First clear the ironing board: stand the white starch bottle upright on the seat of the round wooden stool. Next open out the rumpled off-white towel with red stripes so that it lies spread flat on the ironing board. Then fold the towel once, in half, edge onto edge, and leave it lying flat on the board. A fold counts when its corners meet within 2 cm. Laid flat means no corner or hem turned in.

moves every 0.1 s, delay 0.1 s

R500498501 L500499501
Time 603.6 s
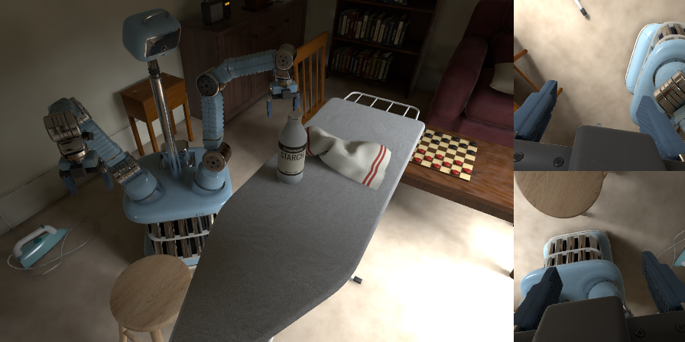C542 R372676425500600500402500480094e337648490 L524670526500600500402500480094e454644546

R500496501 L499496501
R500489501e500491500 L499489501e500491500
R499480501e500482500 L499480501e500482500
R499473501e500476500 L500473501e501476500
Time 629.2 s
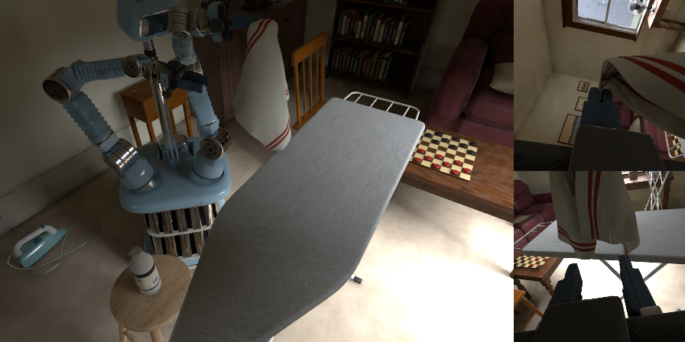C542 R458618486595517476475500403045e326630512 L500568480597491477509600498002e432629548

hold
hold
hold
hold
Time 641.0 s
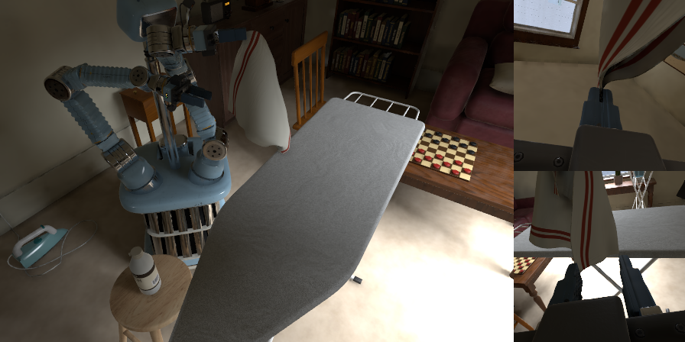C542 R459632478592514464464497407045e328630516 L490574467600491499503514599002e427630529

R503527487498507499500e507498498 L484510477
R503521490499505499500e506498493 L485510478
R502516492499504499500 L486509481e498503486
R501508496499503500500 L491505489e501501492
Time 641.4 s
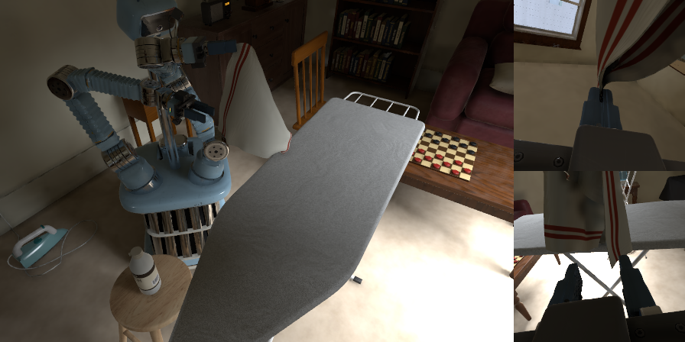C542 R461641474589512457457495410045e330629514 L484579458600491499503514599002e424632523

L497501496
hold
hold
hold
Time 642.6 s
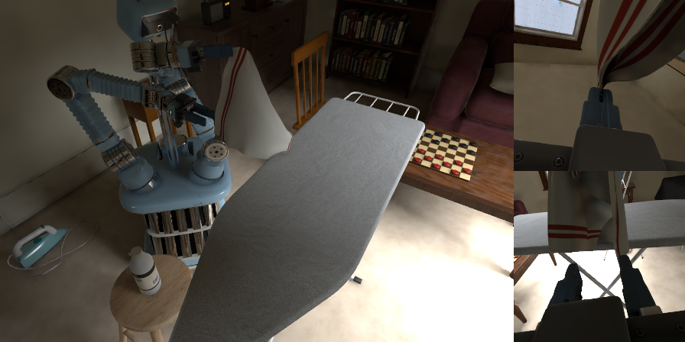C542 R461642473589513455456495410045e330629513 L483579456600491498503514599002e425632522

hold
hold
hold
hold
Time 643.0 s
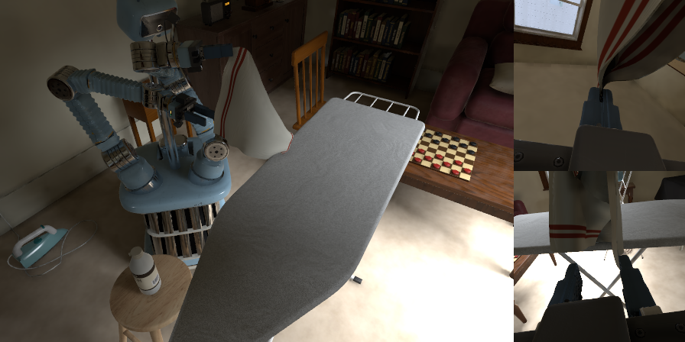C542 R461642473589513455456495410045e330629513 L484579456600491498503514599002e425632522

hold
hold
hold
hold
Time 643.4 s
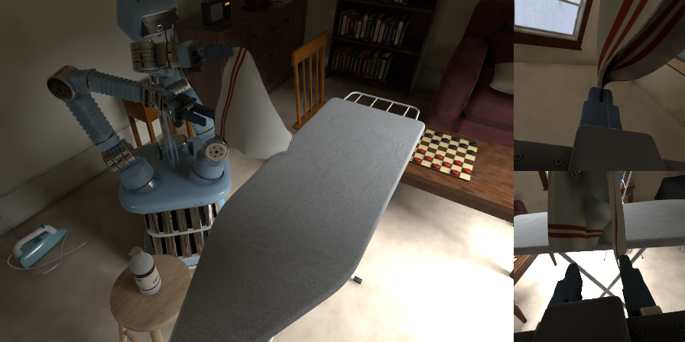C542 R461642473589513455456495410045e330629513 L484579456600491498503514599002e425632522

hold
hold
hold
hold
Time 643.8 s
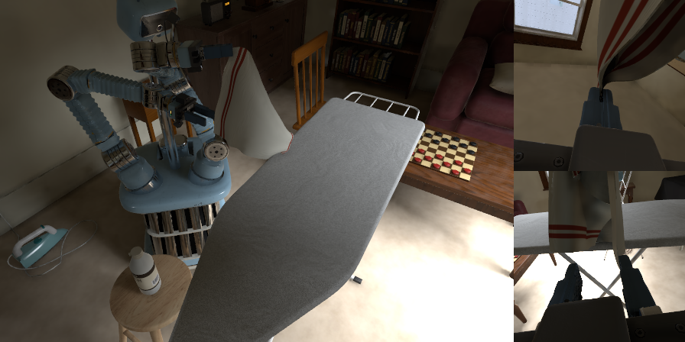C542 R461642473589513455456495410045e330629513 L484579456600491498503514599002e425632522

hold
hold
hold
hold
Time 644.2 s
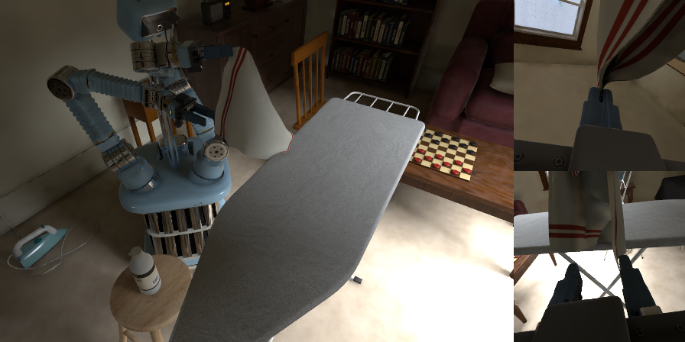C542 R461642473589513455456495410045e330629513 L484579456600491498503514599002e425632522

hold
hold
hold
hold
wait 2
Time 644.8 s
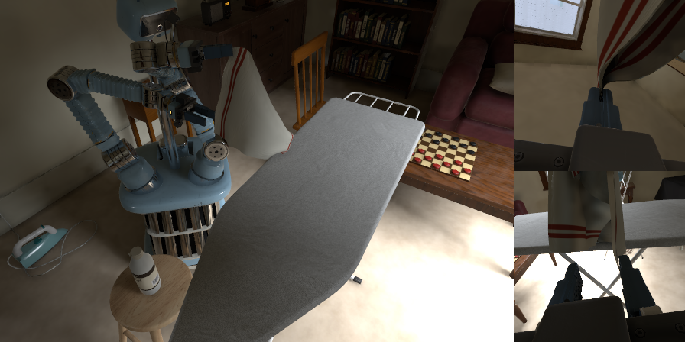C542 R461642473589513455456495410045e330629513 L484579456600491498503514599002e425632522

hold
hold
R503502490502498502500
R507505480505497505500
R513507474505497505500
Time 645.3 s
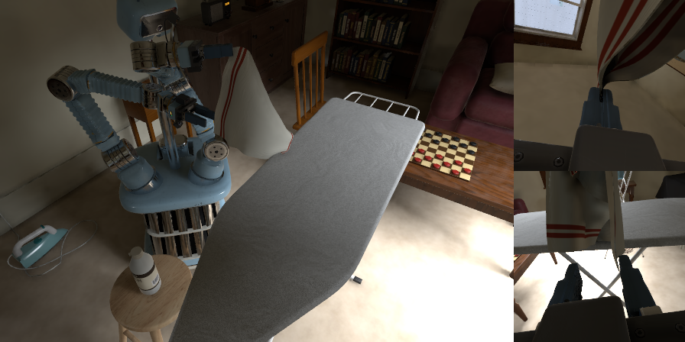C542 R462643469589517457457496410045e332629510 L483579456600491498503514599002e425632522

R518506478504497504500
R521505482
R520504488
R513502495
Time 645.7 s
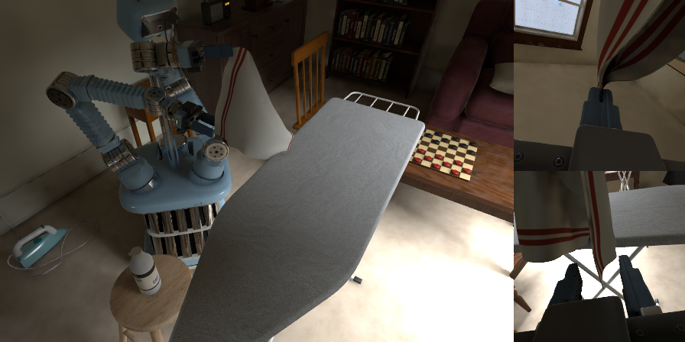C542 R470646461589522461460498408045e338629496 L484579456600491498503514599002e425632522

hold
hold
R500498501
hold
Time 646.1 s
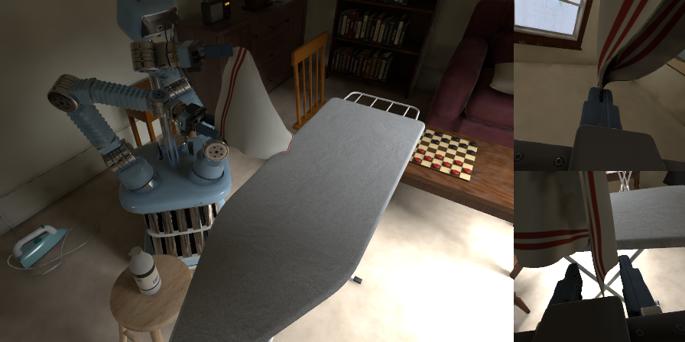C542 R471646461589521460460498408045e339629494 L484579456600491498503514599002e425632522

hold
L500499502
hold
R500498501500500500460
R500499501500500500460
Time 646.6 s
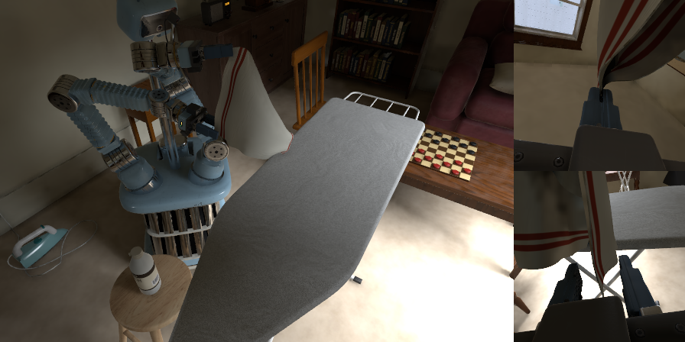C542 R471646461589521460460498408044e339629494 L484579457600491498503514599002e425632522

R500499501500500500460
R500499501500500500471
hold
hold
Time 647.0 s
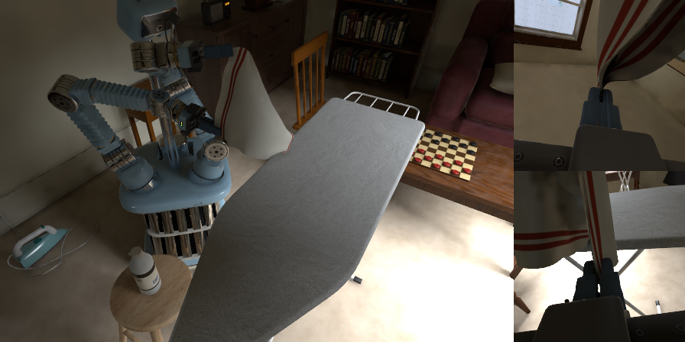C542 R471646461589521460460498408007e339629494 L484579457600491498503514599002e425632522

hold
hold
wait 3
R497494496496500502500 L502499504497502501500
R494489492491500504500 L504499508493504503500
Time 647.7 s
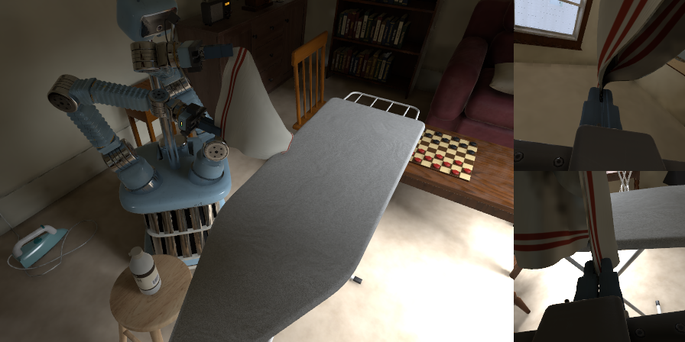C542 R471645460589521460460494409007e339629494 L484579457600492497504517599002e425631523

R491484487486500505500 L506499512488507504500
R490482484483501506500 L508500514485508505500
R489479481481501507500 L508500515483509506500
R489478480481501508500 L509500515483509506500
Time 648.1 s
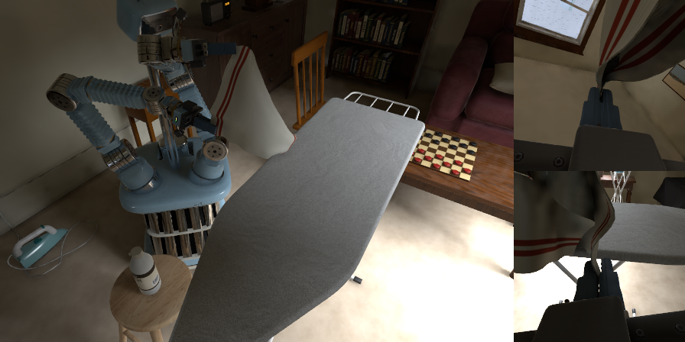C542 R467639454587519455461474412007e338629496 L486580462599496489512534593002e428630532

R488478480481501508500 L508500516483509506500
R489478481480501508500 L508500515483509506500
R489478482480501508500 L508500515483509507500
R489478482481500508500 L507501514483508507500
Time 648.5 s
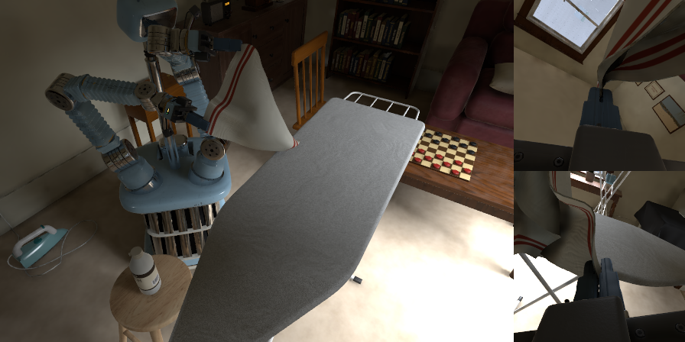C542 R463632446585516450464448423007e336629497 L489580467597500477520556581002e432629544

R490476483481501508500 L507502513483508507500
R490475484481501508500 L506502512483509507500
R491474486481502508500 L506503511484509507500
R491473486482502508500 L504504511484509508500
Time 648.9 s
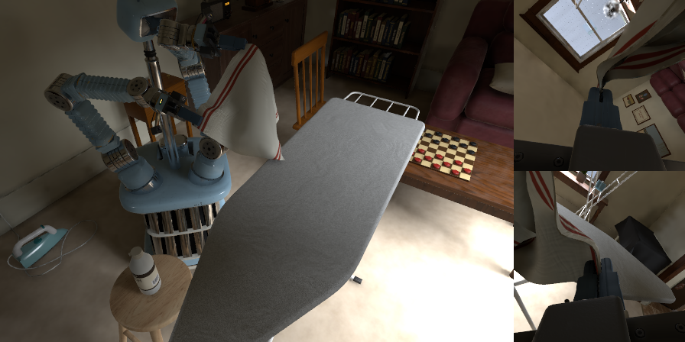C542 R460623440583511446470427439007e336630496 L492582471594502465522574563002e436630555

R492472487482502509500 L503505509483508509500
R493472488482502509500 L503505508483508509500
R494471489482503509500 L503506506484508510500
R495471490483503509500 L502507506484509510500
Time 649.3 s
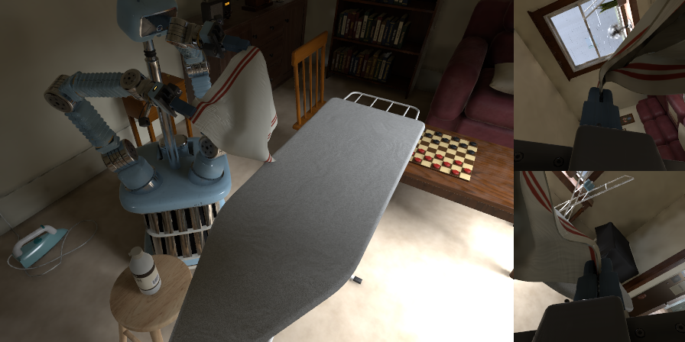C542 R457612434580507441478411459007e337630494 L493584474589503454519589542002e439632564

R496470491484503509500 L501508505484509510500
R495469491484503509500 L500508505484509510500
R496470492483504509500e508503486 L500507504485508510500
R496469493483504509500 L500508502485508511500
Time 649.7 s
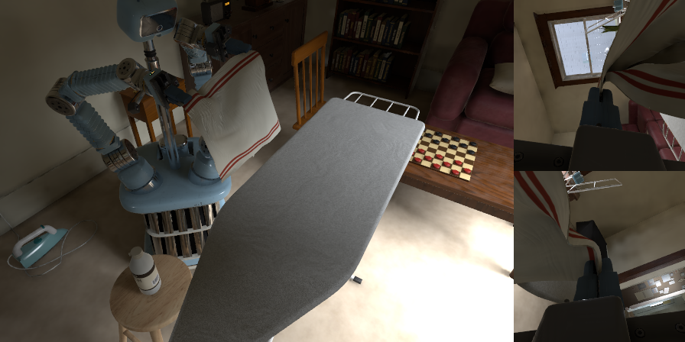C542 R456601431577503437488403481007e340631489 L494588476582503443510597520002e440635572

R497470493483504509500 L499508501486509512500
R498469496483504509500 L498507500486509512500
R500469498482505509500 L497507499486509513500
R500469498482505509500 L496507497486508513500
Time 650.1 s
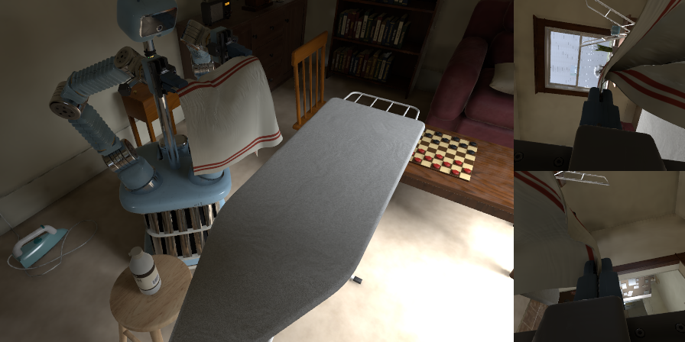C542 R455590428574497432500400504007e345632485 L493592475574504433495600500002e442638578

R501470499482506509500 L495507496487508514500
R501470500482506508500 L495507494488508514500
R502471502482506508500 L494507493489509514500
R502471502482506508500 L493507493489509515500
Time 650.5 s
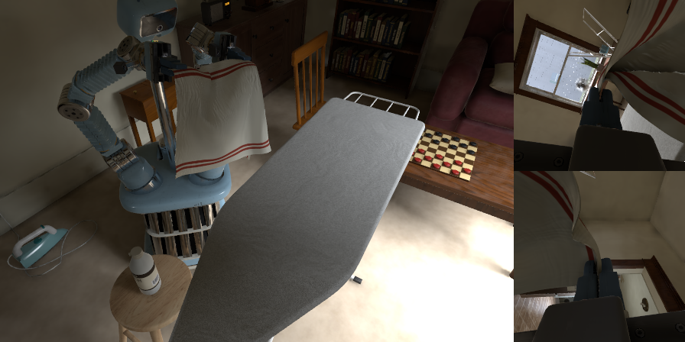C542 R456579428569489428513405528007e352632483 L492595473565504425476596485002e444640581

R503471504482506508500 L492506492489509515500
R504471504482506508500 L492506491490509515500
R504471505482506508500 L492506491490509515500
R504471505482507508500 L492507491490509515500
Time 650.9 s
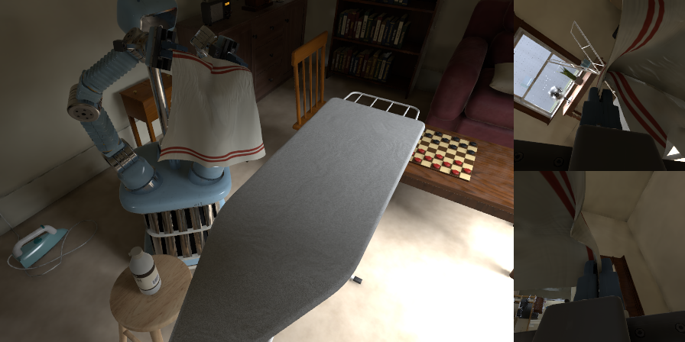C542 R458567429564477427528418550007e359632483 L489598469553505416453584475002e447641583

R504471505481507508500 L491506491490508515500
R504471505482506508500 L492505491490508515500
R504471505482506508500 L491505491490509515500
R504473505483506508500 L492505492491509514500
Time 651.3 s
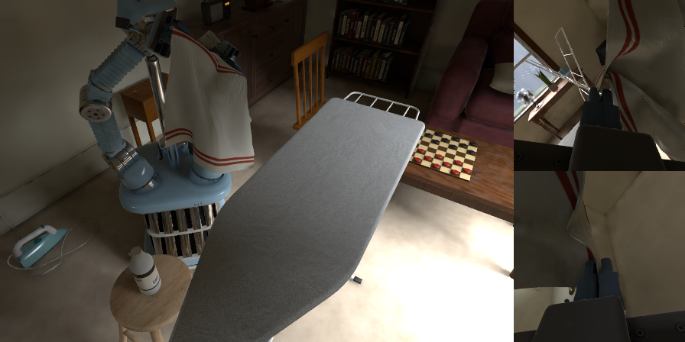C542 R459557431562468428539433563007e368633484 L486601465544503410436571471002e449642584

R503477505486505506500 L493504494493507512500
R501482504489504504500 L495502495494505509500
R500490502 L496501498
R499495501 L498499500
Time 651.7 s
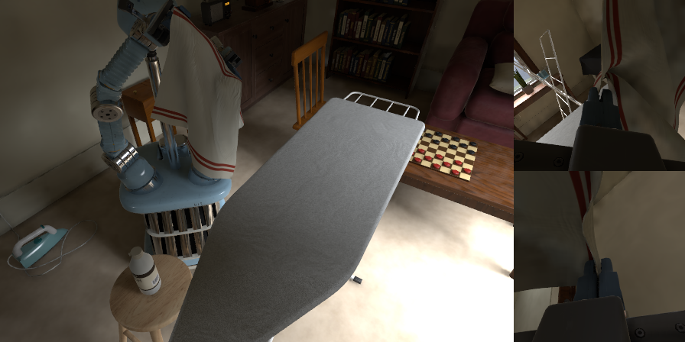C542 R460551432560461430547446570007e374634485 L484603463537500407426560470002e451642585

hold
hold
hold
hold
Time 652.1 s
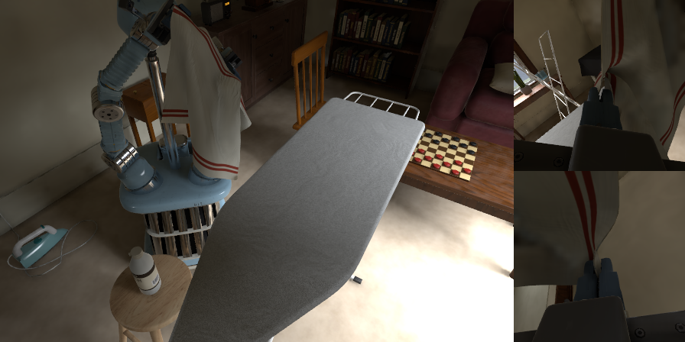C542 R460551432560461430547446570007e375634485 L484603463537500407426560470002e451642585

hold
R498498501 L498499500
hold
hold
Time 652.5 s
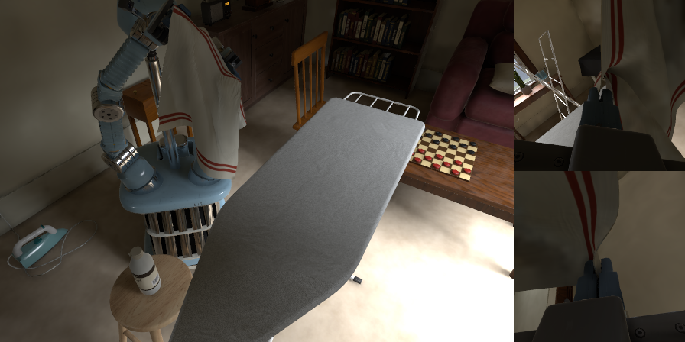C542 R460551432560461430547446570007e374634485 L484603462537500407426560470002e450642585

hold
hold
hold
hold
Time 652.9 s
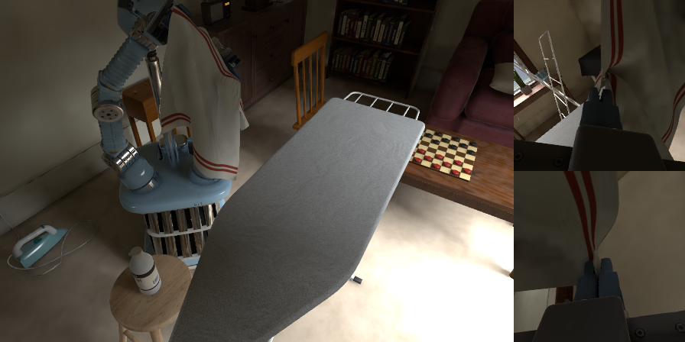C542 R460551432560461430547446570007e374634485 L484603462537500407426560470002e450642585

L499498501500500500540
L499498501500500500540
L499499501500500500534
hold
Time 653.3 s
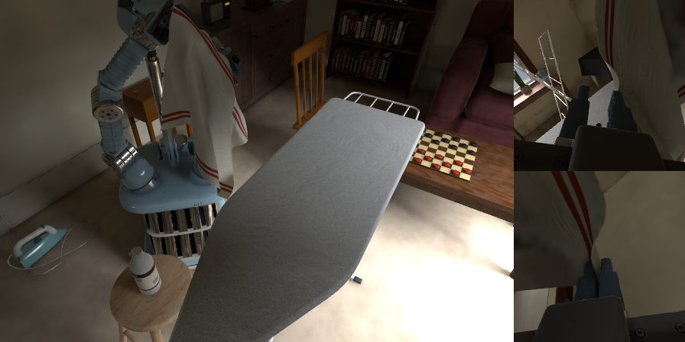C542 R460551432560461430547446570007e374634485 L484603463537500407426560470039e450642585

hold
hold
hold
hold
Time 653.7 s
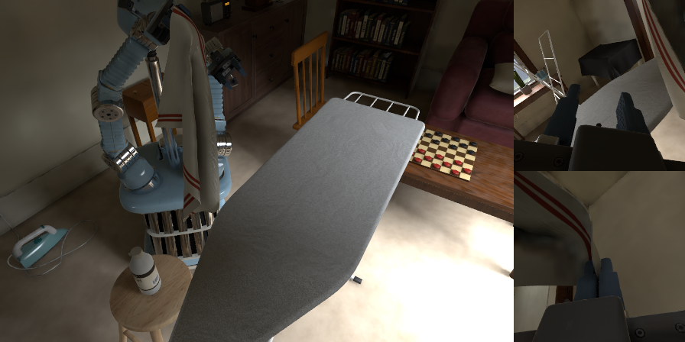C542 R460551432560461430547446570007e374634485 L484603463537500407426560470044e450642585

hold
hold
hold
hold
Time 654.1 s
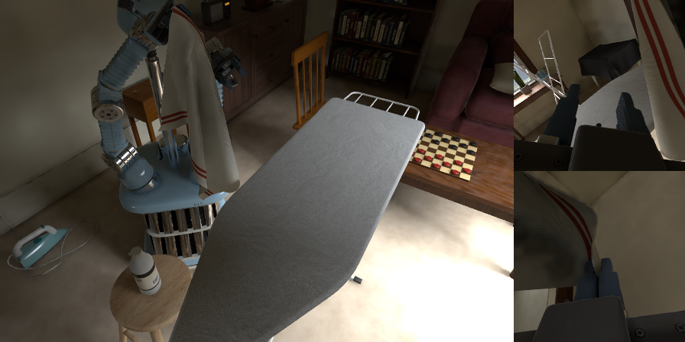C542 R460551432560461430547446570007e374634485 L484603463537500407426560470044e450642585

hold
hold
hold
hold
